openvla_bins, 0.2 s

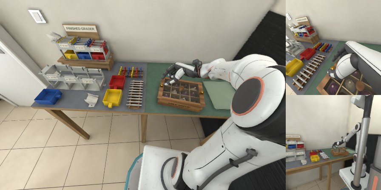R 148 -100 704, -70 52 50, -11 -76 63, 23, tips 22 35 177, 22 97 178, 9 62 106, -14 57 94, -30 55 85. Base. Camera 614, 0 -64 -77

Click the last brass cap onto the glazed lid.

124 131 134 126 125 128 43 128 128 128 128 128 128 128 128 128 128 128 128 128 128 128 128 128 128
